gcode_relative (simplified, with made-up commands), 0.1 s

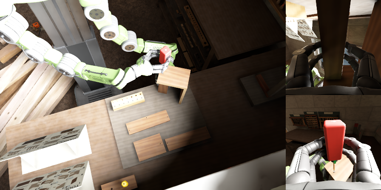R 362 444 1261, -27 95 -16, 96 27 1, 35, tips 19 -24 145, 18 27 146, -18 27 146, -18 -24 145. L 364 466 955, 86 -51 -2, 51 86 2, 53, tips 19 33 146, 18 -35 146, -18 -34 146, -18 34 146. Base. Camera 901 188 2208, -37 10 -92, 30 95 -2

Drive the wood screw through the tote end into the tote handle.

T1 G91 G1 X0.0 Y0.0 Z-0.8 A0.0 B0.0 C0.0 S20.3
T2 G91 G1 X0.0 Y0.0 Z0.0 A0.0 B0.0 C0.0 S38.0
